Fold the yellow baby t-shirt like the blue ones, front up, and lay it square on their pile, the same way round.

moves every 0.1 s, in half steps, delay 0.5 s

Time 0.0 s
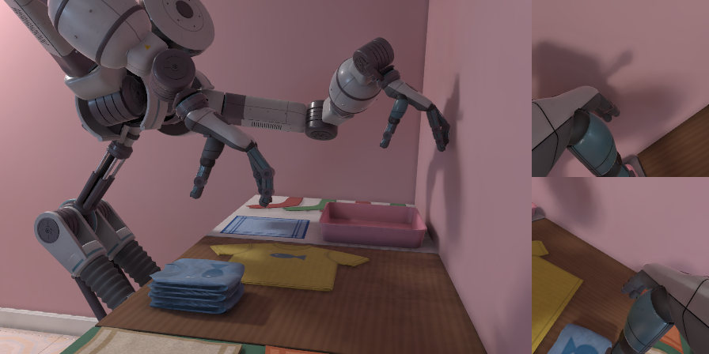C509 R487552500500600500597500474119t521486652i530630654m506630655e367433511 L600530590500600500404500526119t522514652i530370654m506370654e552521702

hold
B499499500
B497496500
B495492500
B492488500
B489484500
B487481500
B485477500
B482474500
B480471501
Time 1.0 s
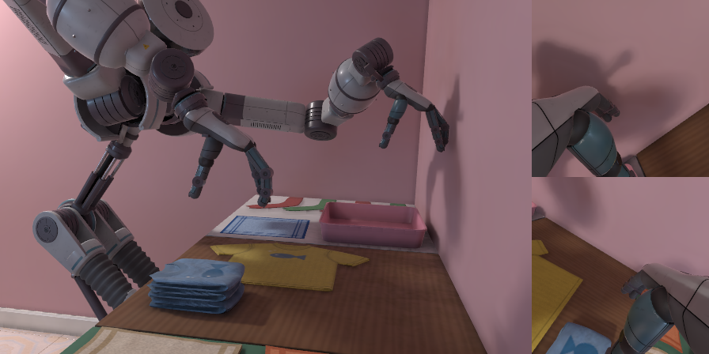C509 R485552499499600500597500474119t521486652i530630654m506630655e365433509 L599530589500600500404500526119t522514652i530370654m506370654e550521700

B478469501
B477466500
B475464500
B474463500
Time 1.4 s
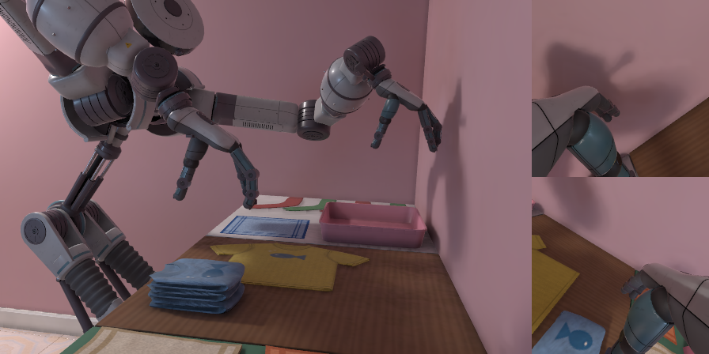C509 R478552492499600500597500474119t521486652i530630654m506630655e356433502 L591530582500600500404500526119t522514652i530370654m506370654e541521692

B473462500
B473461500
B473460501
B473460501
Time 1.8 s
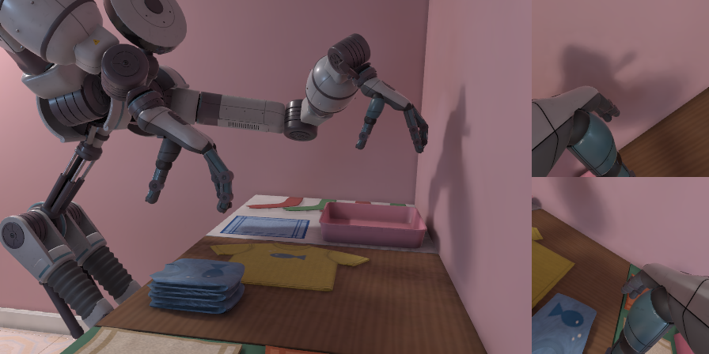C509 R465552482500600500597500474119t521486652i530630654m506630655e343433491 L578530571500600500403500526119t522514652i530370654m506370654e528521681

B473460500
B473461500
B474462500
B475464500
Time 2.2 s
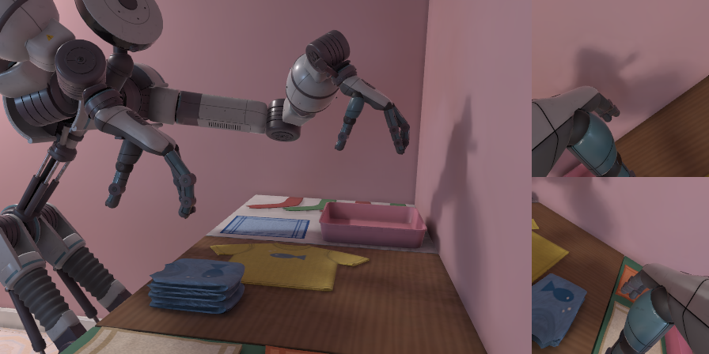C509 R450552469500600500597500474119t521486652i530630654m506630655e328433478 L563530559500600500403500526119t522514652i530370654m506370654e513521669

B477466500
B478468500
B480471500
B482474500
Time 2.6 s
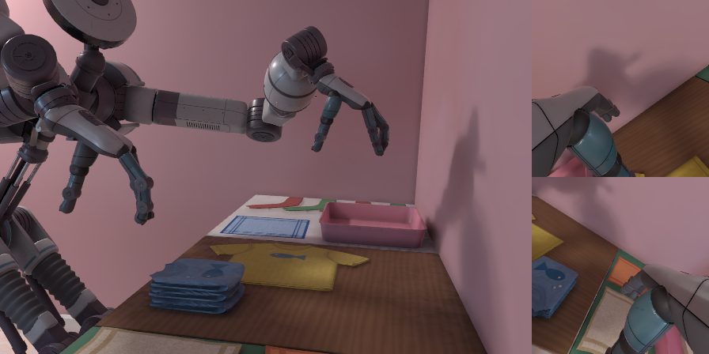C509 R435552456500600500597500474119t521486652i530630654m506630655e313433465 L548530545500600500403500526119t522514652i530370654m506370654e498521656

B484477501
B486480501
B489484500
B492488500
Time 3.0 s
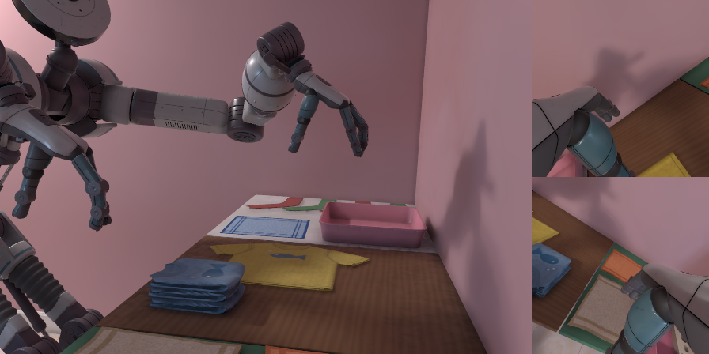C509 R422552444500600500597500474119t521486652i530630654m506630655e301433454 L535530534500600500403500526119t522514652i530370654m506370654e485521645

B494491500
hold
hold
hold
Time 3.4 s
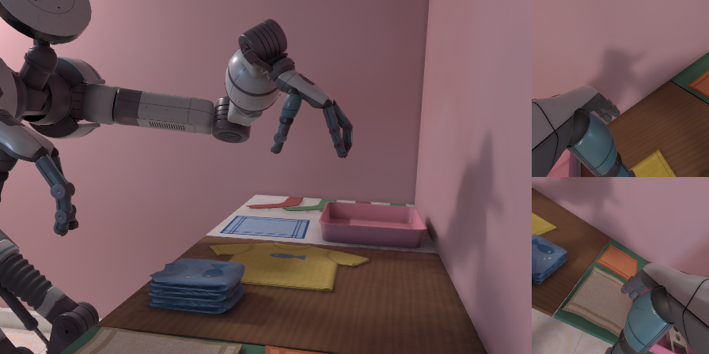C509 R413552437500600500597500474119t521486652i530630654m506630655e293433447 L526530527501600500403501526119t522514652i530370654m506370654e477521639

hold
hold
hold
R501500503 L497500501
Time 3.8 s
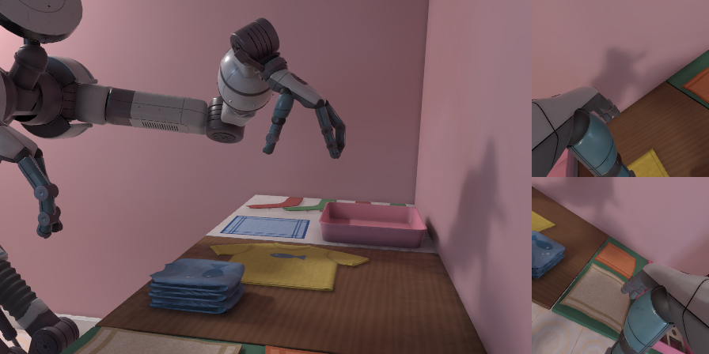C509 R410552435500600500597500474119t521486652i530630654m506630655e291433445 L523530525501600500403501526119t522514652i530370654m506370654e475521637

R508500509t500501500i500499500m500499500 L498502508t500499500i500501500m500501500
R516500515t500504501i500498501 L497504516t500497501i500502501
R522500524t500501500i500499500 L495506522t500499500i500501500
R527500529t500501500i500499500m500498500 L494508527t500499501i500501501m500502500
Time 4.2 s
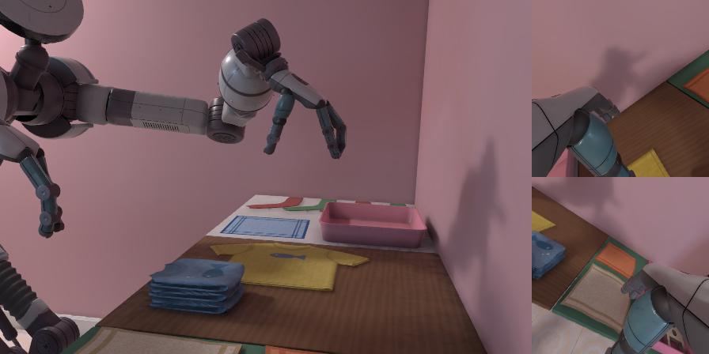C509 R411552435500600500597500474119t521486652i530630654m506630655e291433446 L523530525500600500403500526119t522514652i530370654m506370654e475521637

R533500535t500502501i500497501 L490510532t500497501i500503501
R539502542t500503501m500499500 L488510538m500501500
R544504547500498500500t500504501i500496501m500499500 L489512543500498500500t500493502i500504501m500501500
R549504553m500495500 L488516546t500499500i500497499m500502500
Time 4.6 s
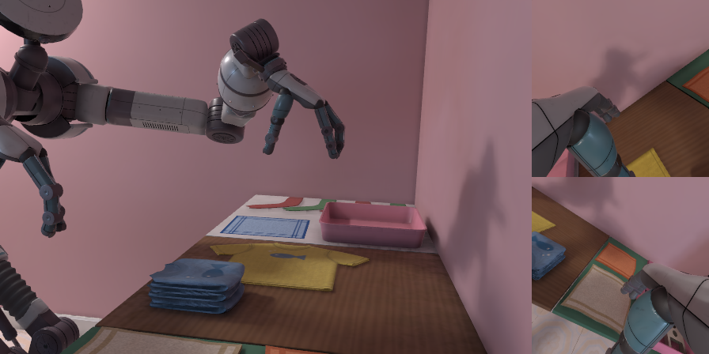C509 R413552437500600500597500474119t521489652i530628654m506630654e293434444 L523530527501600500403501526119t522512652i530372654m506370654e475522640

R551504558t500504500i500496500 L487520550t500497500i500499499m500505500
R554506561t500503500i500497499m500495500 L486520552m500505500e490512553
R558508564501498498500t500504500i500497499m500495500 L485522554501498503500t499497500i500501499m500505500e488510559
R559508566t500504500i500497500m500495500 L484526558t499497499i500502498m500505500
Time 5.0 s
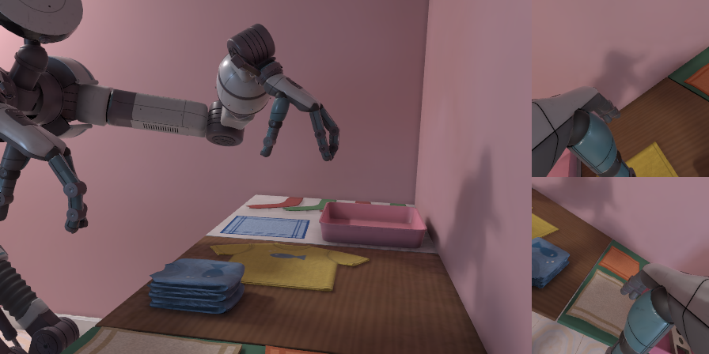C509 R420552445499600500597501474116t521491653i530626655m506628654e298439438 L520532534501600500403501526114t522509653i530377656m506372654e474525647

R560510569t500504500i500495500m500495500e593508483 L484530560t500495500i500502498m500506500
R562512571t500504500i500494500m500495500e606492497 L484532560i500497498m500505500
R563514574501498498500t500504500m500495500 L485534560500498500500t500495500i500489498m500506500
R562516576t500504500i500495500m500495500 L485536560i500489499m500505500
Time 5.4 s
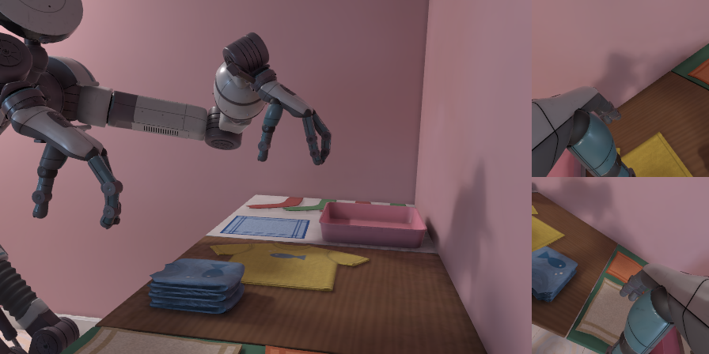C509 R431553457499600500597501475105t522495653i530620655m506623654e311446430 L518536545501600500403501525106t522505654i530381657m506377654e471528658

R563518574t500503500i500495500m500495500 L484536558t500495500m500506500
R561520573502498501500t500503500i500495500m500495500 L484538558t500494500m500505500
R559520573t500505500i500495500m500495500 L486542558499498502500m500506500
R559520573501498498500t500507500i500495500m500495500e600518516 L487542557t500493500m500505500
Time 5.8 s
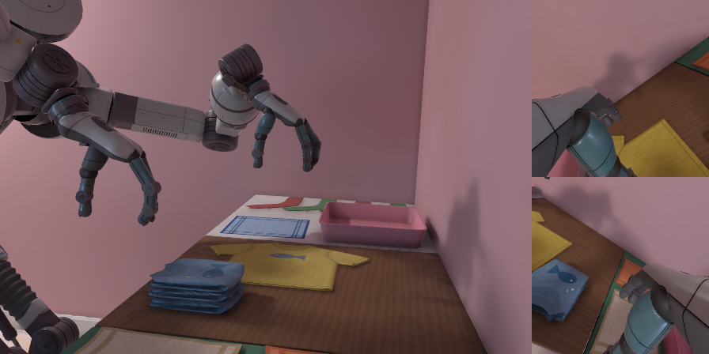C509 R444555472499600500597501476094t522500654i530614655m506616654e332445429 L514543557501600500403501524098t522501654i530381655m506383654e467532671

R557522574t500509500i500495500m500495500e592546501 L485542554t500491500m500506500
R554524569501498498500t500509500i500495500m500495500e585562495 L487542550502498501500t500490500m500505500e466508556
R551524566t500503500i500495500m500495500e582562498 L489542549t500491500m500506500e466506554
R549524563t500503500i500495500m500495500e577564501 L490540547t500492500m500505500e465506552
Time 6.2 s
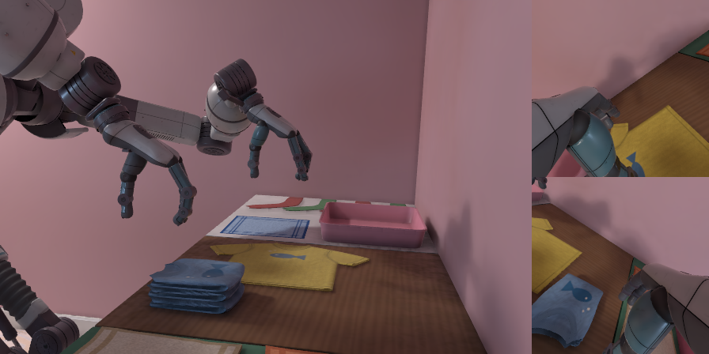C509 R457559488499600500597501477084t522505654i530608655m506610654e357442435 L511551570501600500403501523093t522494653i530372654m506390654e460537684

R547524565501498498500t500503500i500495500m500495500e576568505 L490542547499498502500t500499500m500505500
R546524562i500495500m500495500e572574505 L491542543t499500500m500505500
R543526557t500503500i500496500m500495500e565574506 L492542539t499500500m500505500
R538532554503498499500t500503500m500495500e559578506 L493542536500498500500t500499500
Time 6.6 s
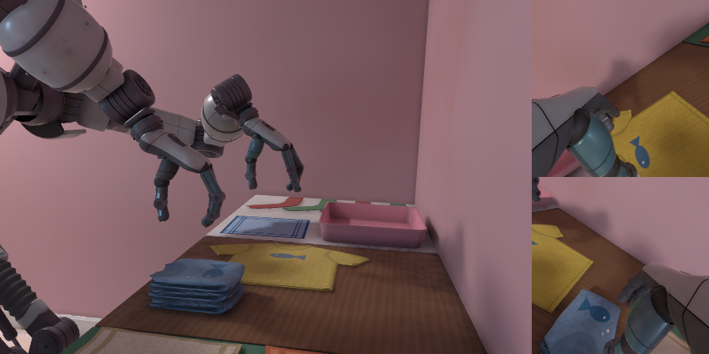C509 R469564503499600500598501478068t522514654i530602655m506604654e376452436 L508560581500600500402500522080t522484653i530372654m506397654e453539696

R535534549t500504500e553580506 L492540531
R530538545501498498500t500502500i500498500m500499500e549570511 L494540527t500499500
R527538540t500508499i500494499m500498499e541568509 L494538525t500499500
R525536535501498498500t499502500i501500500m499500500e539554516 L497534524500498500500
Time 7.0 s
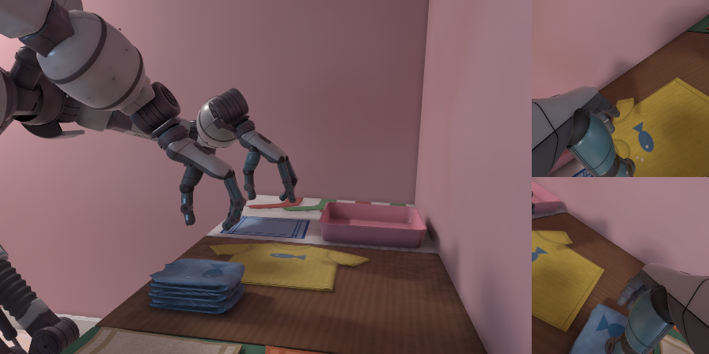C509 R478569516500600499598500479060t522517654i530596655m506598654e392466438 L506569590500600500402500521073t521481654i530372654m506403654e446540705

R520534531500498500500i500501500e534532519 L496530520t500501500i500502501m500501500
R515528526e526518517 L498524514t501494499i500506502m500503499
R511524520t500499500 L496522511t500502500i500501500m499500500
R509514513m501500500 L500512508t500499500i500502500
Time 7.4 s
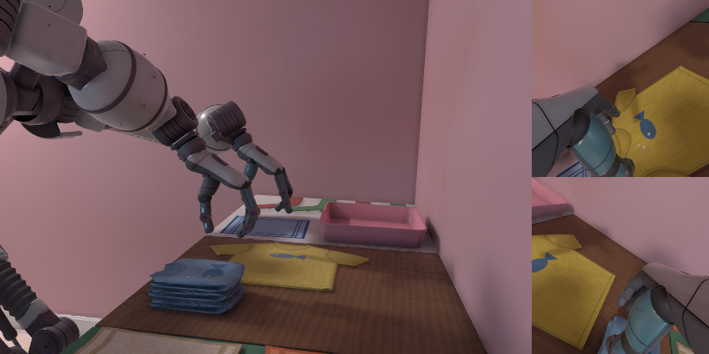C509 R485576527500600500598500480053t522520654i529594655m506594654e403481440 L504577597500600500402500520071t521480654i530372654m506405654e440542712

R506510508 L498508506i500504499
L499504502i500506499m500499500
hold
Li500505499
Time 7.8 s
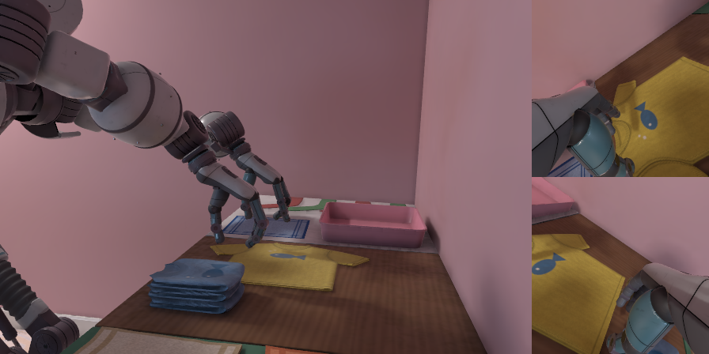C509 R489583533500600500598500481051t521522654i530594654m505594654e409487445 L504583601500600500402500519066t522478653i530376655m506407654e437542714

Li500507499
Li500509500
Li500510500
Li500511500
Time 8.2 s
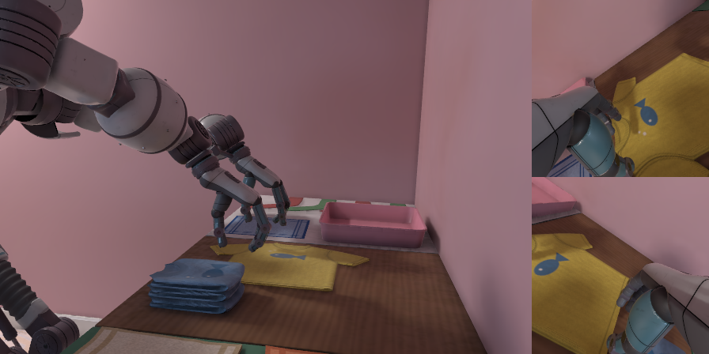C509 R490585534500600500598500481051t521522653i530594654m506594654e410488446 L503585602500600500402500519064t521479653i529383655m505406654e436543715

Li500511500
Lt500496499i500502500m500502500
Lt500500499i501500500m501500500
R499504502 L500504500t500501500i501502500
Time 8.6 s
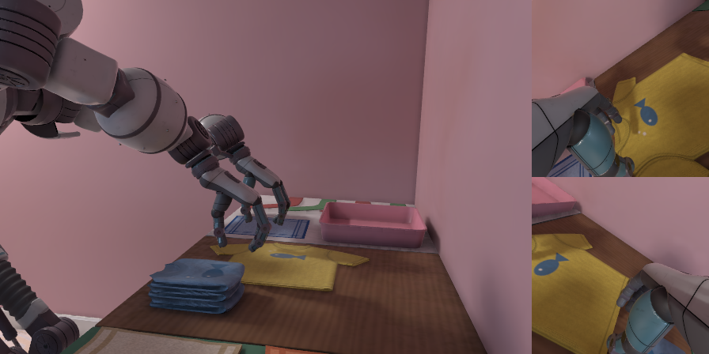C509 R490585534500600500598500481051t521522653i530594654m506594654e410488446 L503585602500600500402500519059t521478653i529392655m505405654e436543715

R501508503 L501508503t500499500i500503500m500501500
R501514504 L501514503t501490499i500507499m500503499
R501520504 L501520503t500501500i500502500m499500500
R501526504 L501526503i500501500
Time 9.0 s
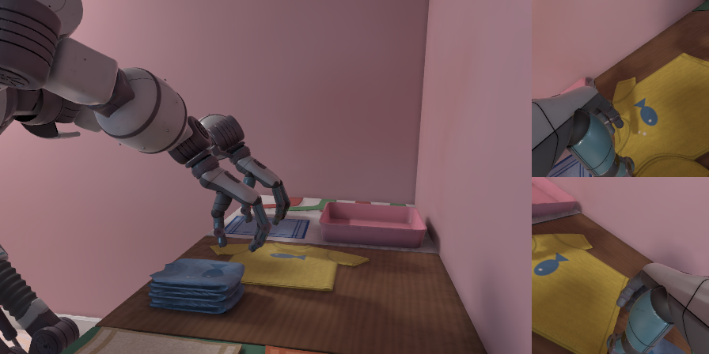C509 R490585534500600500598500481051t521522653i530594654m506594654e410488446 L503585602500600500402500519052t522476653i529401655m506406654e436543715

R503528505 L501528503m500498501
R503530505 L501528503
R501530503 L499530502
R499530502 L499530502
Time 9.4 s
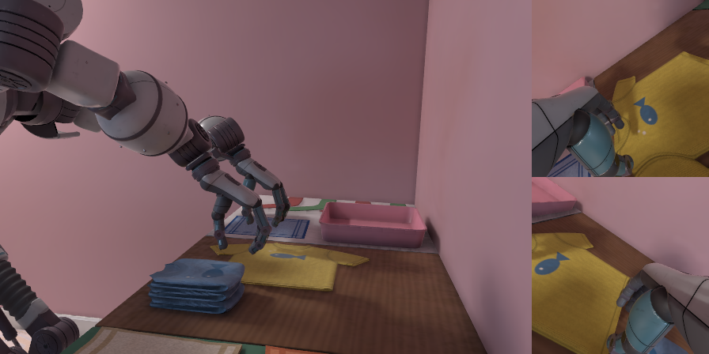C509 R490587535500600500598500481051t521522653i530594654m506594654e411489446 L504587602500600500402500519045t522472652i530406654m506408654e436543715

R499528502e500526494 L500528500
R500526500 L500524500
R503522499 L500522500
R500518500500498500500 L498518499
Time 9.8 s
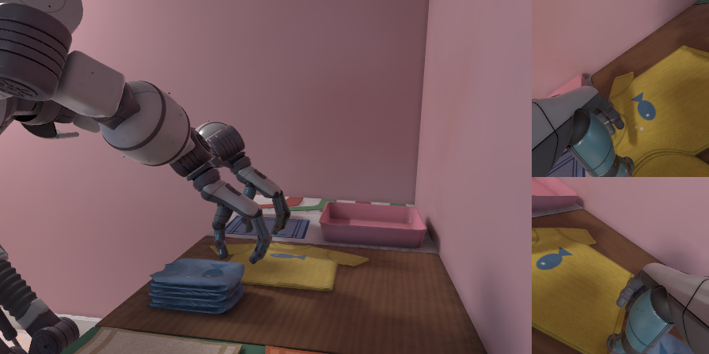C509 R491593536500600500598500481051t521522653i530594654m506594654e413492448 L504593602500600500402500519052t521478653i530405655m506406655e434546716

R499508502 L500508500
hold
hold
R500500500 L500500500
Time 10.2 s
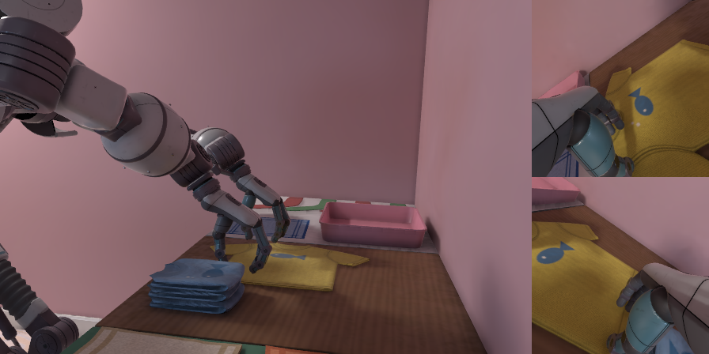C509 R491599536500600500598500481051t521522653i530594654m506594654e414497448 L504599602500600500402500519053t521478653i530405655m506406655e433547715

hold
hold
Re495512494
R500502500 L500502500
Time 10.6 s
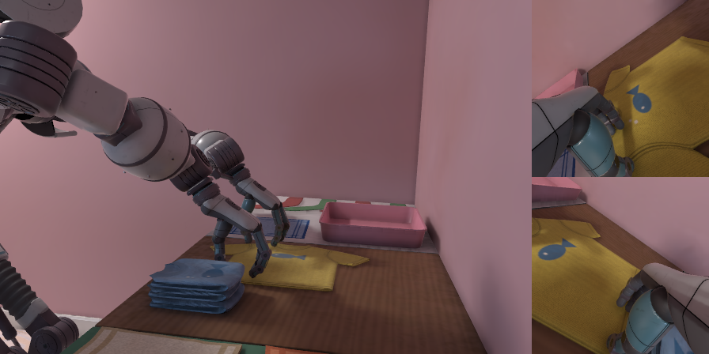C509 R491600536500600500598500481051t521522653i530594654m506594654e414498448 L504600602500600500402500519053t521478653i530405655m506406655e433547715

R501506498 L501506498
hold
hold
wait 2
R500504500 L500502500
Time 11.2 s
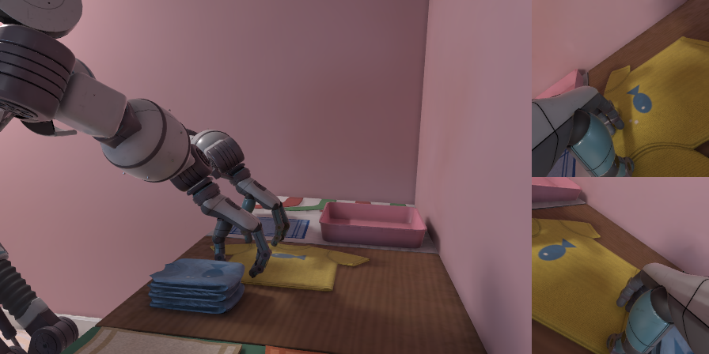C509 R491600536500600500598500481051t521522653i530594654m506594654e414499447 L504600602500600500402500519053t521478653i530405655m506406655e433547715

R500506500 L500506500
hold
hold
hold
R500504500 L500502500
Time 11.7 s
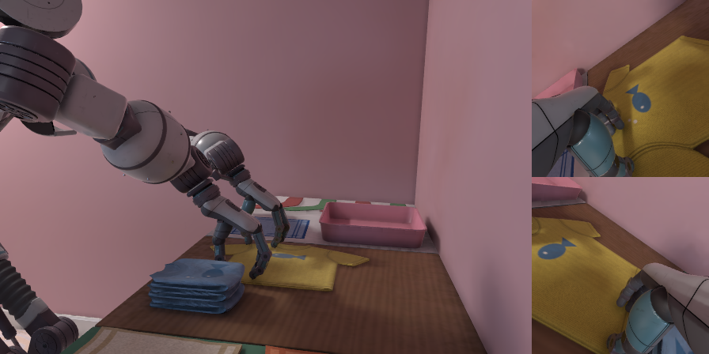C509 R491601536500600500598500481051t521522653i530594654m506594654e414500447 L504601602500600500402500519053t521478653i530405655m506406655e433547715

R500506500 L500504500
hold
hold
Li500501500
hold
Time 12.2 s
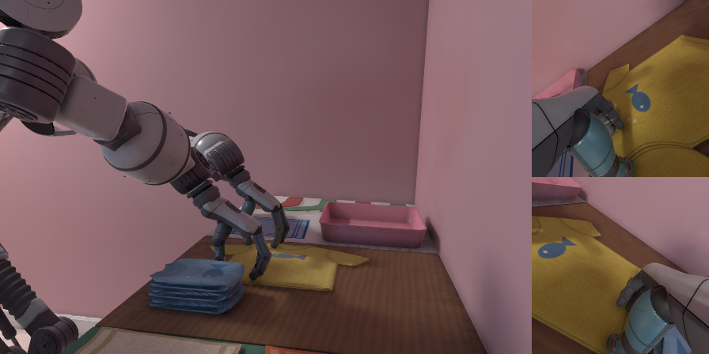C509 R491602536500600500598500481051t521522653i530594654m506594654e414500447 L504601602500600500402500519053t521478653i530405655m506406655e433548715

R500502500
hold
R500504500 L500504500
Lt500500501
Rt500499500
Rm499500500
Lm500499500
Rt500501500i500499500m500498500 Lt500498500i500502500m500502500
Rt500503500m500499500 Lt500496499m500501500
Rt501508499i500496500m500498500 Lt501492499i500504500m500502500
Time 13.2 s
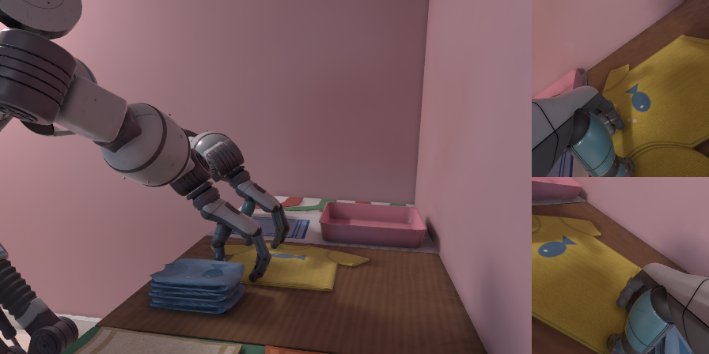C509 R491602536500600500598500481051t521522653i530594654m506594654e414500448 L504602602500600500402500519052t521478654i530406655m506406654e433548715

Rt501513498i500493499m500497499 Lt501489498i500506499m500503499
Rt501514498i500492499m500495499 Lt501490498i500507499m500504499
Rt501512498i500491499m500494499 Lt500489498i500508499m500505499
Rt500509498i500493499m500495499 Lt500491499i500507499m500505500
R500502500t500505499m500496500 Lt500492499i500506499m500505500
Rt500501500i500498500 Lt500494499i500505499m500504500
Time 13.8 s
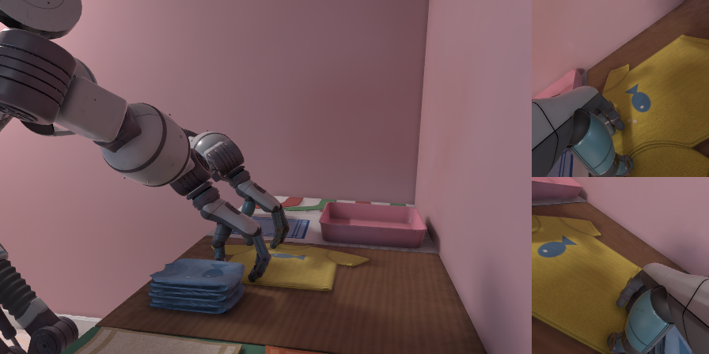C509 R491602536500600500598500481042t522529653i529590654m506592654e414500448 L504602602500600500402500519043t522472653i530409654m506408654e433548715

Rt500498501m500498501 Lt500497500m500504500
Rt500499501i500498501m500498501 Lt500500501i500502500
Rt500501500i500498500m500498500
Rt500504500i500496500m500497500 Lt500499500i500502500m500502500
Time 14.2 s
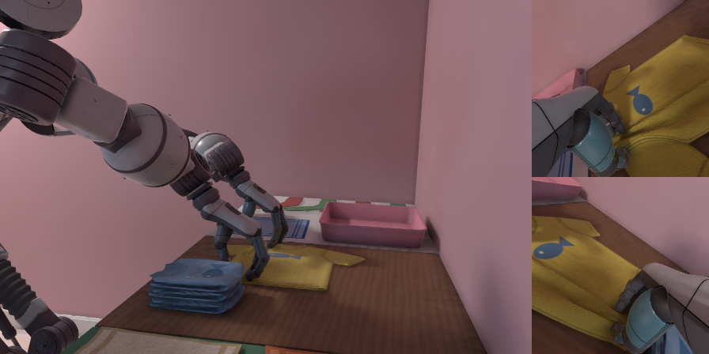C509 R491603536500600500598500481022t522541650i529582653m506586653e414501448 L504602602500600500402500519024t522460651i530418653m506414653e433548715

Rt500505499i500496499m500496499 Li500503500m500502500
Rt500506499i500495499 Lt500497499i500503500m500503500
Rt500509498i500493498m500495499 Lt500493498i500505499m500503499
Rt501509497i500493498m500496499 Lt500491498i500507499m500504500
Rt501510497i500492498m500495499 Lt501488496i500509498m500505499
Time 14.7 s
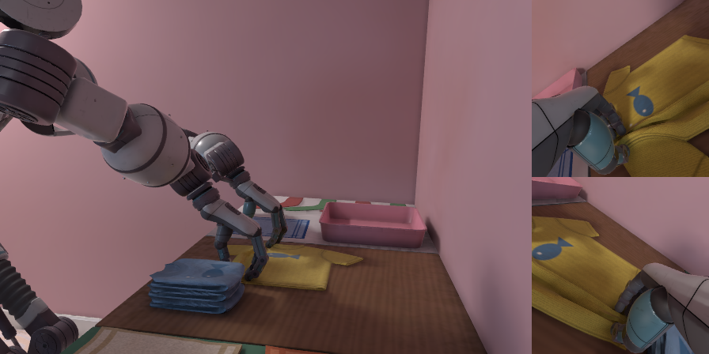C509 R491603536500600500598500481020t522540651i529580654m506583654e414501448 L504602602500600500402500519019t522458651i530420653m506418653e433548715

Rt501509497i500493498m500495499 Lt501489497i500508498m500505499
Rt501509497i500493498 Lt501490497i500508498m500505499
Rt501510497i500492498m500497500 Lt501490497
Rt501511497i500491498m500497500 Lt501489496i499510497m500504499
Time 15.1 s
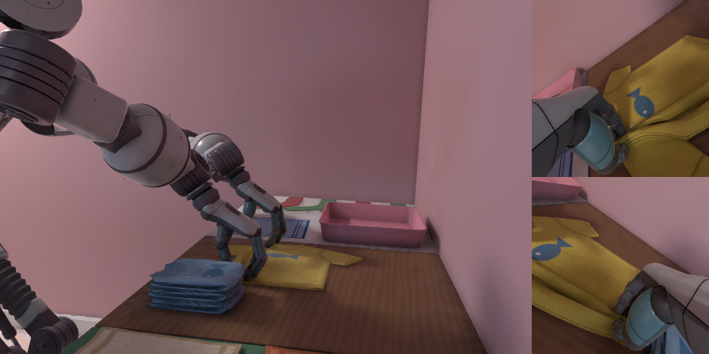C509 R491603536500600500598500481007t523548650i529574652m506578653e414501448 L504602602500600500402500519010t523454650i530425653m506421653e433548715

Rt501511496i500490497 Lt501488496m500504499
Rt501513495i500489496m500496499 Lt501487495i500511496m500505499
Rm500496499
Ri500488496 Li500512496
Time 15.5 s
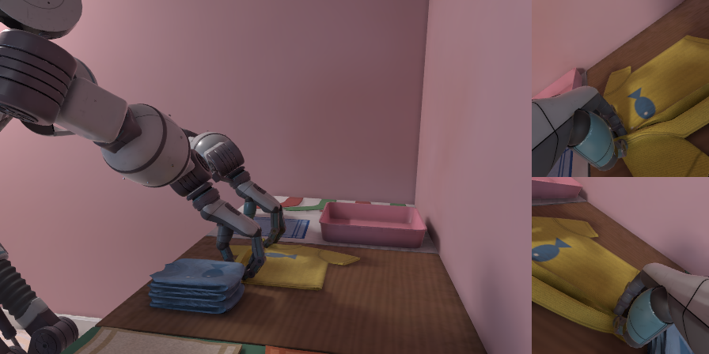C509 R491603536500600500598500481000t523552649i529572652m506573652e414501448 L504602602500600500402500519001t523449650i530428653m506426652e433548715

Lt501486495
Rt501514495i499488496m501497499 Lm500504498
Lm500505499
Ri499488496 Lt501485495i500513496
Rt501515494m500496499
Ri500487495 Lm501505498
Lt501484494i499514495m501506498
Rt501516494
hold
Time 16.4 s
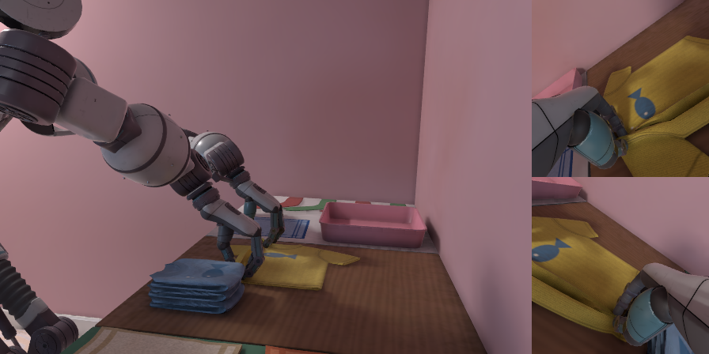C509 R491603536500600500598500481000t523552650i530571653m506570652e414501448 L504602602500600500402500519000t523449651i530428654m505429653e433548715

Lt501483493m500506497
Rm500496499
hold
Ri499486495
hold
Rt501516494m500496498
hold
Rt501517493
Ri499486495m501496498
hold
R500502500
R500500500502502501500 L499500502
R500496500m500495498 L499494502
R500490500 L500490500
R500484500 L500484500i499514495
R500480500t501518493i500485494 L500480500
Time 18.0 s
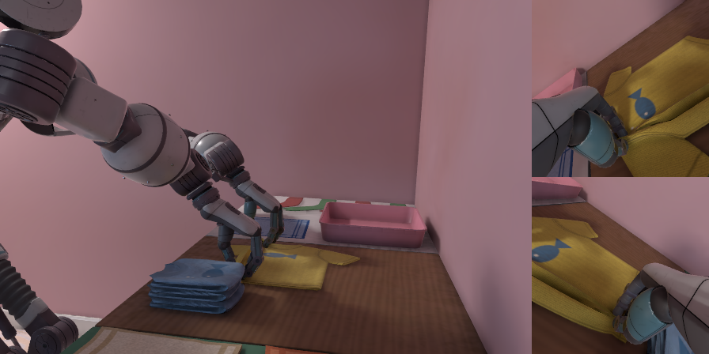C509 R491602536500600500598500481000t523552651i530570654m506569653e414500448 L504602602500600500402500519000t523449651i530428654m506429653e433548715

R500478500 L502476501
R502474501e498490499 L502476501
R503472499e495488496 L502474501i500514494
R503470499e496484499 L503472499
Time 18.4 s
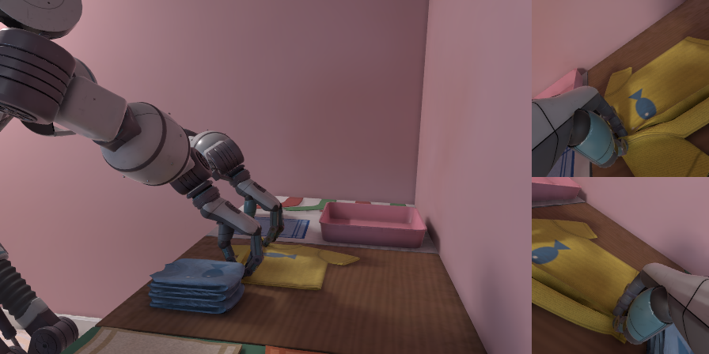C509 R491601536500600501598500481000t523552651i530570654m506568653e414499447 L504600602500600500402500519000t523449651i530429654m506430653e433547715

R504466499e497480501 L505464497
R503470499e496486499 L503470499
R507466498i499490496m500495498 L506466500
R505468497 L506468500
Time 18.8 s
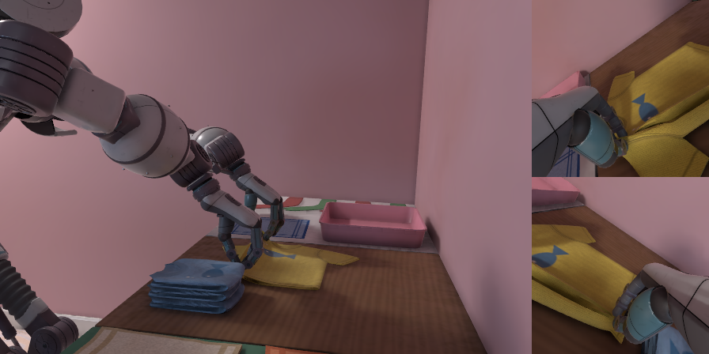C509 R491596536500600501598500481000t522552651i531569654m506568653e413497446 L504596603500600500402500519000t523449651i529429654m506430653e433546716

R507468498 L507470498
R509468499i499489496 L507470498
R507472498 L509470499e509484497
R508472496 L509472499
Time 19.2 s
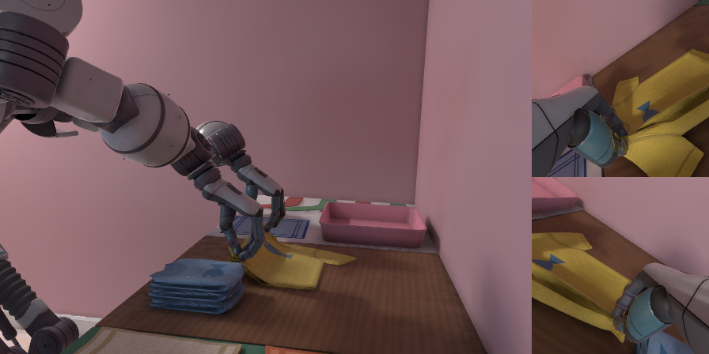C509 R492589536500600501598500481000t522554651i530566653m506568653e412493446 L505589602500600500402500519000t523449651i530429654m506430653e435544715

R509474497 L508474500
R507478498t502516493m501494498 L508478500
R506482500 L508482500
R505484497 L506486500
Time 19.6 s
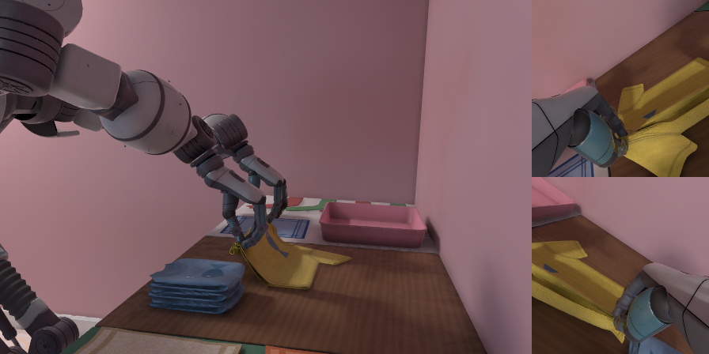C509 R493583536500600501598500481000t522554651i530566653m506568653e411489446 L506582602500600500402500519000t523449651i530429654m506430653e437542714

R504488499 L504488499
R503492499i499488495 L503492499
hold
L500498500
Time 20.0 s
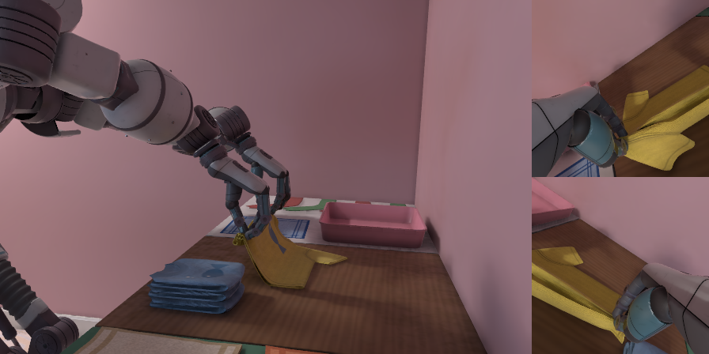C509 R495578535500600501598500481000t522554651i530566653m506568653e410486446 L508577602500600500402500519000t523449651i530429654m506430653e438540714

hold
R500500500
hold
hold
